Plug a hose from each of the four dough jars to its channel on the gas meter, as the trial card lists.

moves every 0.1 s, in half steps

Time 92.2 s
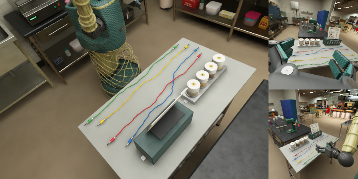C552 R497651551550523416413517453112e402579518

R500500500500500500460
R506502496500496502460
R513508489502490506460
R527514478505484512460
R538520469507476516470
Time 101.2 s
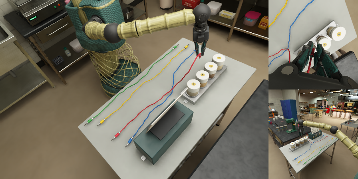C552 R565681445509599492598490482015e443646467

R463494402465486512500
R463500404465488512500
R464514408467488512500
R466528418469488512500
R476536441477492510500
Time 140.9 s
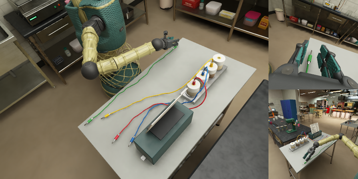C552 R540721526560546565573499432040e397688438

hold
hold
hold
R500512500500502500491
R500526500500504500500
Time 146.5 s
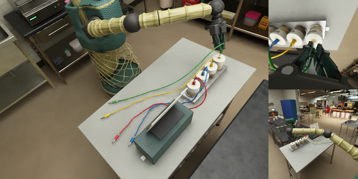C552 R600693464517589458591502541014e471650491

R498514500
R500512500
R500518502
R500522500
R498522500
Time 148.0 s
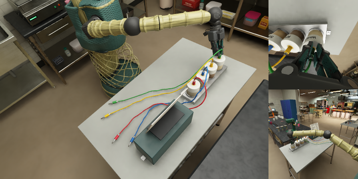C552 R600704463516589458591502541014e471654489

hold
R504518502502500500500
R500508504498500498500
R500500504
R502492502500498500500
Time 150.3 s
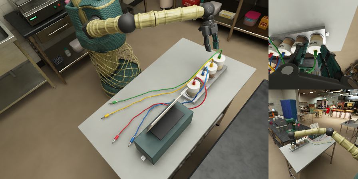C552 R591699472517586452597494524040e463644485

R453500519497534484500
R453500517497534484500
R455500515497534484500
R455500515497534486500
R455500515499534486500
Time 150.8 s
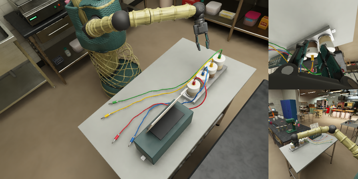C552 R578700477513582444597479492040e456637482

R455498515499534484500
R453498515497532484500
R453498513497532486500
R455498513497534486500
R455500511497534484500
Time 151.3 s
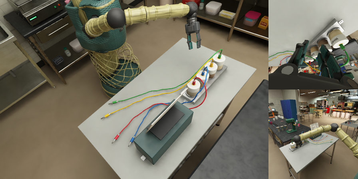C552 R565699481507578438586464463039e450632481

R455498511497534484500
R453496511495534484500
R453498513495534484500
R453498509495534484500
R454500497493532484500
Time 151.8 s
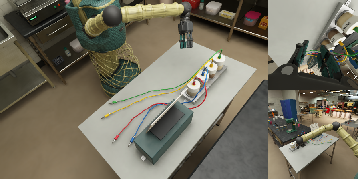C552 R552699484498575434563449441040e445628480

R455502485491532485500
R456502477491532485500
R458502471491532485500
R456504469491532485500
R456504467491532485500
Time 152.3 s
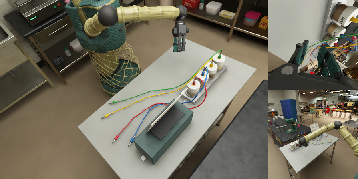C552 R540700478489570429534436431040e440626478

R456504465491532483500e478476505
R458502465491532483500e479468513
R456498467491532485500e480482501
R455502463491532485500e477490492
R453506461491532485500e480476507
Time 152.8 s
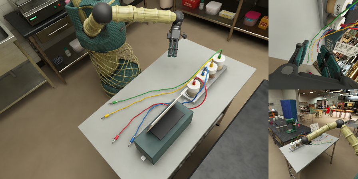C552 R528701468478566428501427432039e433621478

R451502463489532483500e481472513
R454496467487532483500
R453500463487530485500
R451506461487530485500e478490495
R451502463487532485500e483474515
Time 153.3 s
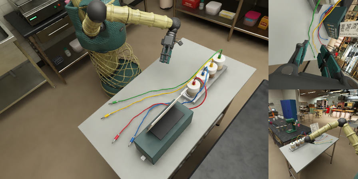C552 R514702457466562429471422445040e427616478

R452498467487532485500e483474515
R452498467485530485500
R449502463485530485500
R449504463485530485500e482486505
R450502467483530485500e492474523
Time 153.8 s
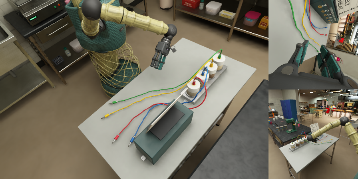C552 R500703447455559433446422469040e422611479

R450498471483530485500e489480515
R450500469483530485500e482492497
R447502463483530487500
R448502465483530487500
R450500471483530487500
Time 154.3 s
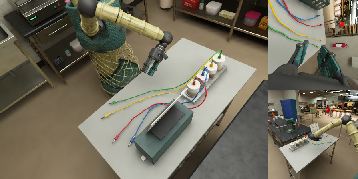C552 R486704438443555439431428500040e417609479

R448500471481528487500e484494499
R448502467481528487500e495480518
R448502469481530487500e495480518
R448500473479530487500
R448502471479528489500
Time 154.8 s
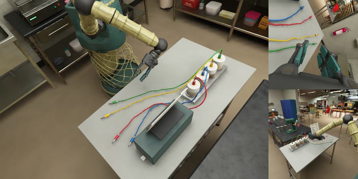C552 R471704430433552446427440533039e413606481

R448502469479528489500
R448502471479528489500
R448502473479528489500
R448502473477528492500
R450504473477528492500
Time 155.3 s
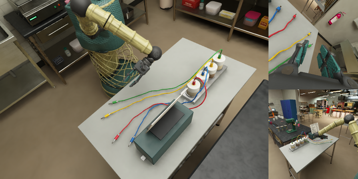C552 R456705421425549456435457562039e408606479

R450504475477528492500
R450506475478528494500e502496504
R450512475478528494500e519492517
R454518477477528492500e515500507
R456526479477528492500
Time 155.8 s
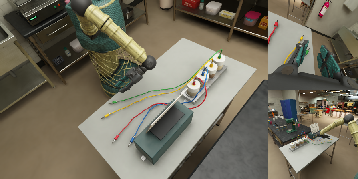C552 R443709414418546467453477585040e409606479

R454538477477528492500
R458546479477528492500
R463542482480526493500
R471532488484518495500
R482522493490512497500
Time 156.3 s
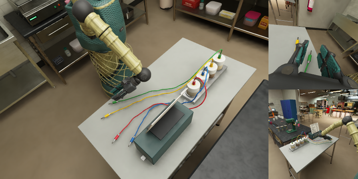C552 R432720409414546479475497597040e410612474

R490512497494506498500
R496506498496502498500
hold
hold
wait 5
R500498502
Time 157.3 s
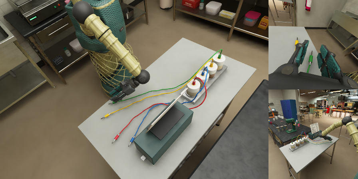C552 R430722408414547480478501598040e410613473

hold
R500498502
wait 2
R500512504500500500491
R502526506
R505540508500500502500
R505548510502498502500
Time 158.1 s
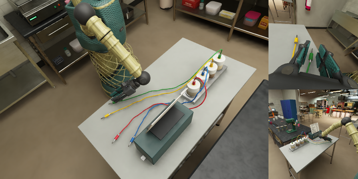C552 R431727409414546480478501598031e412615472

R503542508
R500528504
R500514502
hold
hold
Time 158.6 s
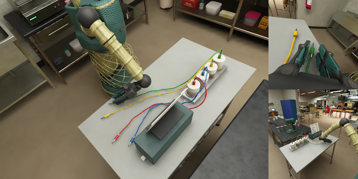C552 R431734410414546480477500597031e415619470

R500496500500500500470
R500498500
hold
hold
hold
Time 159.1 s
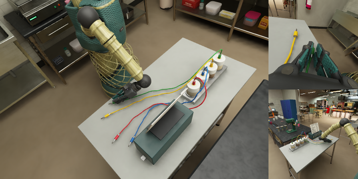C552 R431734410414546480477500597014e415619470

R500498502
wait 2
R504480504500494498500
R508460505502484498500e473468516
R513440509504476496500
R517430509504470494500
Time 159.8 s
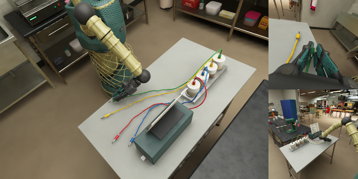C552 R433726411417548471466499594014e410612473

R524436506505466492500
R528450504505464492500
R534470500506464494500
R538488497506464494500
R540496497506464494500
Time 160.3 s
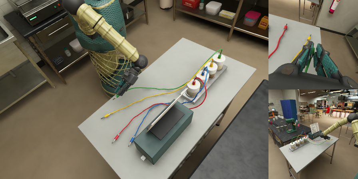C552 R441715411435556448437498577014e399602480

R540498495504462494500
R540500495504462494500
R540498493504462496500
R538500493504462498500
R536500492502462498500
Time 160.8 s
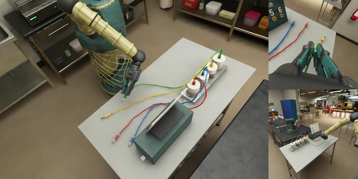C552 R451715410457560433415499553014e392600481

R536500492502462498500
R535502490502462498500
R535504490500462498500
R535502488498462498500
R535502486498462500500
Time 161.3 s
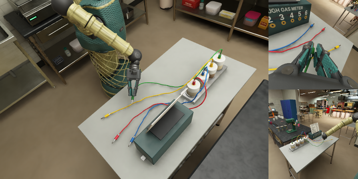C552 R462715406487561422401500516014e384600479

R533504486498462500500
R533506486498462498500
R535504484496462498500
R535504482494462498500
R535506480494464496500
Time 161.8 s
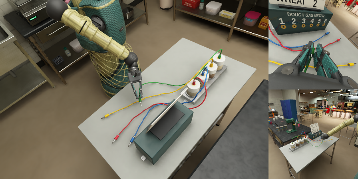C552 R472717402516558420402500480014e375605474

R535508478494464496500
R535508478492462497500
R534508476492462497500
R536510470492464495500
R537512461492464495500
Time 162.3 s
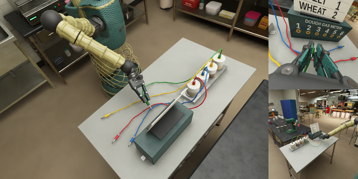C552 R481718396542552426413501451014e365616464

R537516457492466497500
R528512464494474496500
R518506475496482496500
R511502485498490498500
R505502492
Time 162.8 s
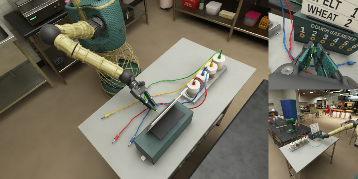C552 R489722386561547436428500431014e359629456

R504500496498498500500
hold
hold
hold
R500498502
hold
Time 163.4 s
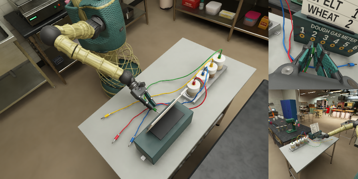C552 R490722386562546436428499430014e358630456

hold
R506500500
R514502497
R516502495
R514502495
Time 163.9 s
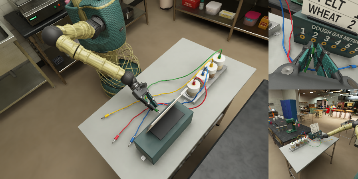C552 R492722385562546436428499430014e361630455

R514502495502502500500e522496501
R516502495e524494500
R514500495e518498499
R509498491e512500499
R511498487e514504497
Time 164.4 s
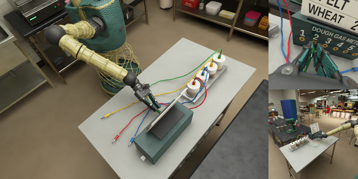C552 R495723383561547436428500431014e366630455

R517498485e518502497
R523498478e522506495
R528498472494500496500e517518489
R532500466e509536479
R539502461489500493500e504548470
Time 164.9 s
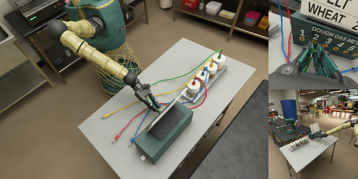C552 R495722382560551438428500430014e371626457

R545504457487502489500e502558464
R506510494500500500500 B500500500
hold
R502516500
hold
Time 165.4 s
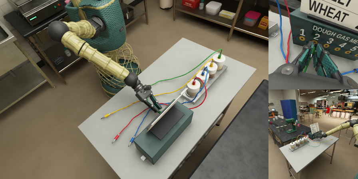C552 R497724382560551439428500430013e372626457

R500496500500500500500
hold
hold
hold
R502504500
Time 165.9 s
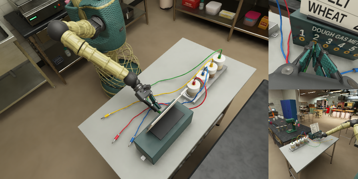C552 R496723382560551438428500430008e371625458

hold
hold
hold
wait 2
R500500498506500506500
R500492498511502511500
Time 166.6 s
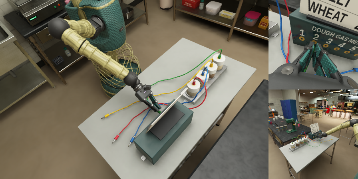C552 R496723381559555441429501430008e374623459

R504488498511504513500
R508484495511504511500
R508488493507502508500
R507494491
R509496489
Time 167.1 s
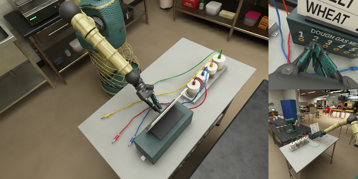C552 R497721381553564444427500431008e393609472

R509498489
R509498487
hold
hold
R513500489
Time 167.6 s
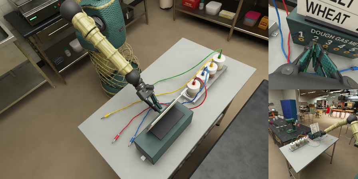C552 R497721381553564445427501431008e395609472

R515502491
R515504491
hold
hold
hold
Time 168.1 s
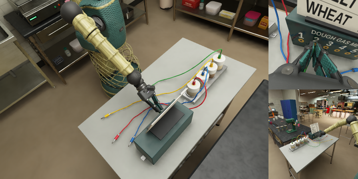C552 R499722380553563444427500432008e395610471

hold
R504498498
R502498500498500498516
hold
hold
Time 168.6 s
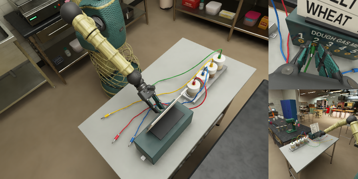C552 R499722380553563443427500432024e394610471

hold
hold
R500502502496500496500
R500504500491500493500
R498506496487498487500
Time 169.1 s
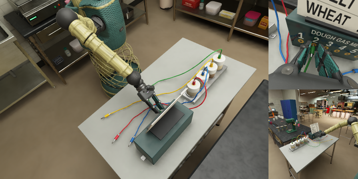C552 R499722379555558440427500432024e387615466

R500506498485498485500e403580432
R500504498485498485500e426572449
R502500502489498489500
R500500504494500494500
hold
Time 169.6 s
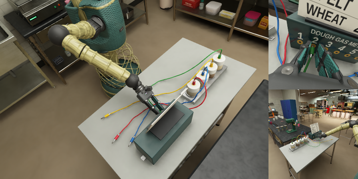C552 R499723379561546436427500431024e371630455

hold
hold
R500500500500500500476
hold
hold
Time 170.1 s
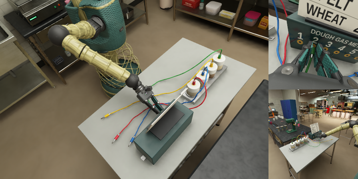C552 R499723379561546435427500431015e371630454

hold
hold
hold
R506500496500500498500
R509500491498500498500
R513502487496500498500
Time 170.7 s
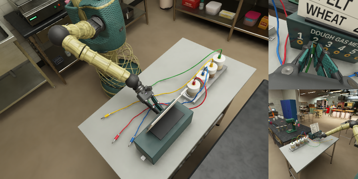C552 R499723379561546435427500432014e371631454

R517502483496500496500
R519502481
R521502479496500496500
hold
R519502479
hold
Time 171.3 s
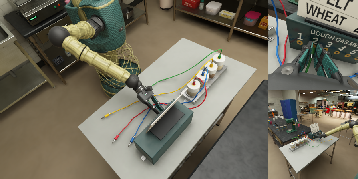C552 R499723378561546435427500432014e371632453

hold
R522502476
R526500474
hold
R522502476494498494500
R515502485
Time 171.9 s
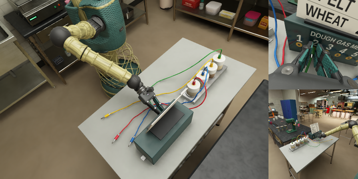C552 R501723377561545435427500432014e372633453

hold
hold
R511500489500500500500
R504498496502500502500
R500498500500500502500
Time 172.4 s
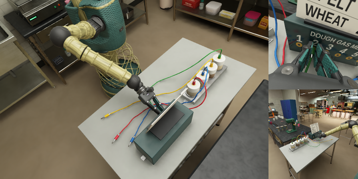C552 R501723377561546436427501431014e373632453

R496498504
hold
hold
R494498504
hold
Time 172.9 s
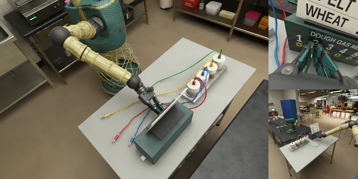C552 R501723377561546435427500431014e372632453

R496498504
hold
hold
R498498502
R500498500500500502516
